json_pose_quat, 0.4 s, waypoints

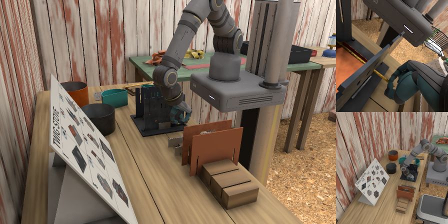R 342 165 39, 19 -15 -97, -98 3 -19, 0, tips 14 30 90, 16 43 91, 5 37 53. Base. Camera 717 997 497, -34 -85 -41, -93 36 3
{"arm": {"position": [0.342, 0.165, 0.039], "rotation": [0.016, -0.688, 0.716, -0.117], "gripper": 0.000, "thumb": [0.014, 0.030, 0.090], "index": [0.016, 0.043, 0.091], "middle": [0.005, 0.037, 0.053]}, "base": [0.000, 0.000, 0.000]}

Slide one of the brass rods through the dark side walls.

{"arm": {"position": [0.342, 0.172, 0.040], "rotation": [0.013, -0.690, 0.714, -0.120], "thumb": [0.016, 0.037, 0.086], "index": [0.018, 0.037, 0.087]}, "base": [0.000, 0.000, 0.001]}
